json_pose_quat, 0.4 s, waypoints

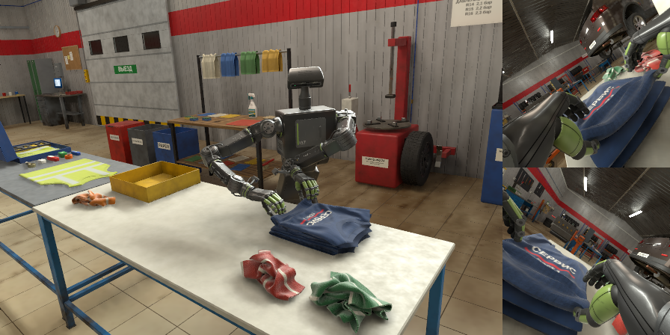R 493 -301 96, 38 42 -82, 65 51 56, 50, tips 15 14 124, 21 79 125, 4 80 125, -13 80 122, -28 82 109. L 378 -134 88, 56 1 -83, -82 -16 -56, 51, tips 15 -14 125, 21 -80 125, 4 -80 126, -12 -79 121, -27 -82 109. Base. Camera 1874 -663 729, -94 18 -29, 21 98 -6
{"right": {"position": [0.493, -0.301, 0.096], "rotation": [0.088, 0.403, 0.866, 0.283], "gripper": 0.050, "thumb": [0.015, 0.014, 0.124], "index": [0.021, 0.079, 0.125], "middle": [0.004, 0.080, 0.125], "ring": [-0.013, 0.080, 0.122], "little": [-0.028, 0.082, 0.109]}, "left": {"position": [0.378, -0.134, 0.088], "rotation": [0.193, -0.729, 0.619, -0.221], "gripper": 0.051, "thumb": [0.015, -0.014, 0.125], "index": [0.021, -0.080, 0.125], "middle": [0.004, -0.080, 0.126], "ring": [-0.012, -0.079, 0.121], "little": [-0.027, -0.082, 0.109]}, "base": [0.000, 0.000, 0.000]}

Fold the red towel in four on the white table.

{"right": {"position": [0.520, -0.293, 0.161], "rotation": [0.020, 0.467, 0.873, 0.140], "gripper": 0.051, "thumb": [0.015, 0.014, 0.125], "little": [-0.027, 0.082, 0.109]}, "left": {"position": [0.393, -0.110, 0.155], "rotation": [0.066, -0.762, 0.632, -0.122], "middle": [0.004, -0.080, 0.125], "ring": [-0.012, -0.080, 0.121]}}
